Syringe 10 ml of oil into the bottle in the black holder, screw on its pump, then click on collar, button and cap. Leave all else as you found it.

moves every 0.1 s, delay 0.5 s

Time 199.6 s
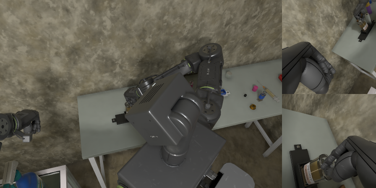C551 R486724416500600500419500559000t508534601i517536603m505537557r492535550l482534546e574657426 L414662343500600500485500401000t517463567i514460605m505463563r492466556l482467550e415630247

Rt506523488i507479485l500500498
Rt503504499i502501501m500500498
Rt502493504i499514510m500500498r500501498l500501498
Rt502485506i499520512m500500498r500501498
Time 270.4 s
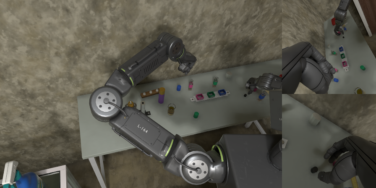C551 R653741452500600500519500598028t513519605i520559605m505560605r492534556l482533550e689667372 L545662409500600500415500447000t517463567i514460605m505463563r492466556l482467550e474631345

hold
hold
hold
hold
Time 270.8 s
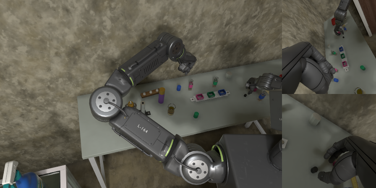C551 R653741452500600500519500598028t513519605i520559605m505560605r492534556l482533550e689667372 L545662409500600500415500447000t517463567i514460605m505463563r492466556l482467550e474631345

hold
hold
hold
hold
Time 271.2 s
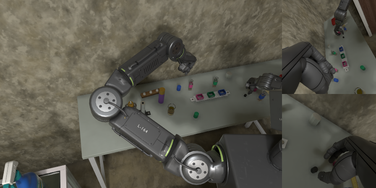C551 R653741452500600500519500598028t513519605i520559605m505560605r492534556l482533550e689667372 L545662409500600500415500447000t517463567i514460605m505463563r492466556l482467550e474631345

hold
hold
hold
hold
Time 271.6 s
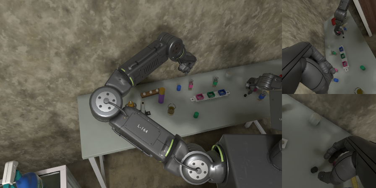C551 R653741452500600500519500598028t513519605i520559605m505560605r492534556l482533550e689667372 L545662409500600500415500447000t517463567i514460605m505463563r492466556l482467550e474631345

hold
hold
hold
hold
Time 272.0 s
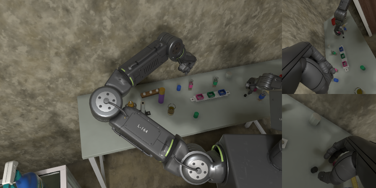C551 R653741452500600500519500598028t513519605i520559605m505560605r492534556l482533550e689667372 L545662409500600500415500447000t517463567i514460605m505463563r492466556l482467550e474631345

hold
hold
hold
hold
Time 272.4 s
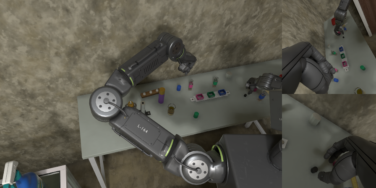C551 R653741452500600500519500598028t513519605i520559605m505560605r492534556l482533550e689667372 L545662409500600500415500447000t517463567i514460605m505463563r492466556l482467550e474631345

hold
hold
hold
hold
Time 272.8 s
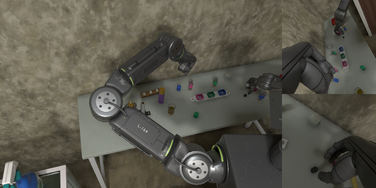C551 R653741452500600500519500598028t513519605i520559605m505560605r492534556l482533550e689667372 L545662409500600500415500447000t517463567i514460605m505463563r492466556l482467550e474631345

hold
hold
hold
hold
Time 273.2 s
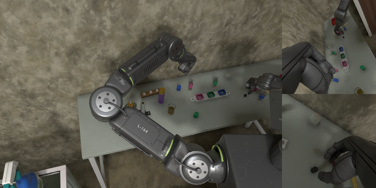C551 R653741452500600500519500598028t513519605i520559605m505560605r492534556l482533550e689667372 L545662409500600500415500447000t517463567i514460605m505463563r492466556l482467550e474631345

hold
hold
R500501499
R499509499500500501500
